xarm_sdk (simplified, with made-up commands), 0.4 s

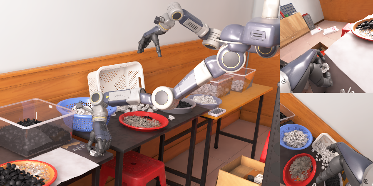R 578 25 364, 0 0 -100, 100 0 0, 96, tips 15 -12 123, 21 106 124, 4 106 125, -13 107 122, -28 104 102. L 507 487 6, 12 32 -94, 93 -36 0, 26, tips 16 -18 107, 16 -75 108, 7 -44 74, -10 -40 66, -21 -39 60. Camera -501 1616 717, 55 -79 -28, -81 -59 7
right.set_servo_cartesian([577.6, 24.8, 364.1, -179.9, 0.1, 90.0])
right.set_gripper_position(850)
right.move_thumb(14.9, -12.0, 123.1)
right.move_index(21.1, 105.6, 124.2)
right.move_middle(3.9, 106.3, 125.3)
right.move_ring(-12.6, 106.7, 121.6)
right.move_little(-28.2, 104.4, 102.2)
left.set_servo_cartesian([507.4, 487.4, 6.3, -179.8, -19.8, 68.6])
left.set_gripper_position(232)
left.move_thumb(16.2, -18.4, 106.6)
left.move_index(16.2, -75.3, 107.6)
left.move_middle(6.6, -43.9, 74.0)
left.move_ring(-9.9, -40.2, 66.0)
left.move_little(-21.4, -39.1, 59.5)

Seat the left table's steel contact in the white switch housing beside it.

right.set_servo_cartesian([577.5, 24.8, 364.2, -179.9, 0.1, 90.0])
left.set_servo_cartesian([506.0, 482.9, 27.8, -179.3, -15.1, 62.6])
left.set_gripper_position(197)
left.move_thumb(17.2, -22.4, 106.6)
left.move_index(17.2, -71.3, 107.6)
left.move_ring(-9.9, -40.2, 66.1)
left.move_little(-20.8, -39.3, 58.9)
